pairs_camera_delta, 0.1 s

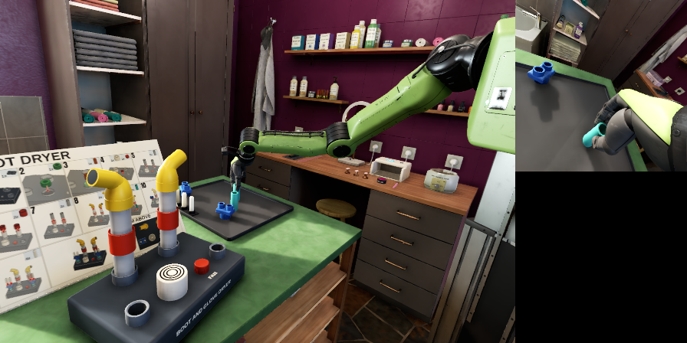R -80 54 1055, -7 95 29, -26 -30 92, 18, tips 15 30 124, 24 61 125, 6 63 125, -10 40 64. Base. Camera 431, 7 -95 -30

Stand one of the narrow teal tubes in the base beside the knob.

position x=+1 y=-9 z=-3 rotation rx=-0.1 ry=+1.4 rz=+0.4 grip=-16 thumb thumb_x=+2 thumb_y=+24 thumb_z=-8 index index_x=-2 index_y=-13 index_z=-4 middle middle_x=-1 middle_y=-13 middle_z=-5 ring ring_x=+0 ring_y=+0 ring_z=-3 | base forward=+0 left=+0 turn_left=+0.0
